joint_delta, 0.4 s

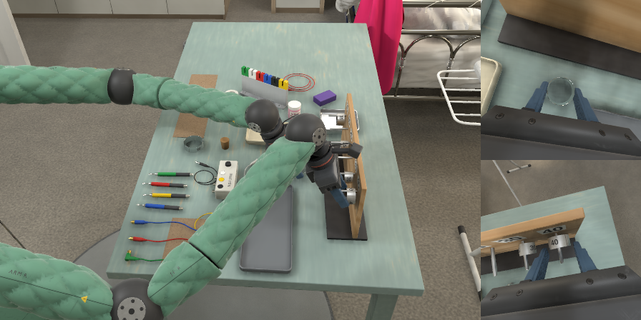R joints 68 26 -50 71 -141 92 47, 1044 -255 126, 44 -14 -88, -31 -95 0, 48. L joints 69 15 -67 70 -131 75 33, 1012 -38 28, 47 -14 -87, -29 -96 0, 49. Torso joints 543. Base. Camera 639 -993 978, 16 73 -67, 97 -24 -4

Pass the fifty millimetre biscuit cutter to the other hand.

R485526522583541486470524 L515507528515549531500491 B500500500
